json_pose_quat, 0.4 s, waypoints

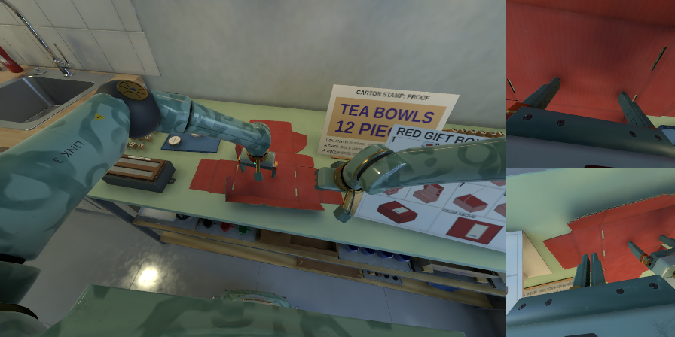R 441 -170 111, 39 11 -91, -3 99 11, 4. L 549 28 17, 18 -2 -98, 12 99 0, 108. Base. Head 6 52. Camera 152 7 540, 62 6 -78, 10 -100 0
{"right": {"position": [0.441, -0.170, 0.111], "rotation": [0.201, -0.002, 0.978, 0.056], "gripper": 0.004}, "left": {"position": [0.549, 0.028, 0.017], "rotation": [0.089, 0.059, 0.994, -0.006], "gripper": 0.108}, "base": [0.000, 0.000, 0.000], "head": [0.100, 0.901]}

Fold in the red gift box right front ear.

{"right": {"position": [0.397, -0.215, 0.074], "rotation": [0.290, -0.014, 0.953, 0.080], "gripper": 0.000}, "left": {"position": [0.549, 0.027, 0.013]}, "head": [0.098, 0.901]}
